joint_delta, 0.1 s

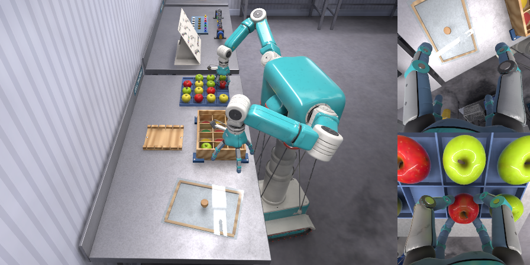R joints 43 119 -62 133 -82 59 -3, 267 -470 46, 0 0 -100, -84 -54 0, 48, tips 0 -30 122, 31 0 123, 0 32 123, -32 0 123. L joints 109 79 -82 85 -67 105 -58, 467 386 296, 0 0 -100, 0 -100 0, 126, tips 0 73 123, 73 0 123, 0 -73 123, -73 0 123. Torso joints 393. Base. Camera 730 1081 1067, -14 -73 -67, -98 20 0

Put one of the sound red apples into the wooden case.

R501503501501503501498484t500514495i478500491m500478492r523500491 B500500500
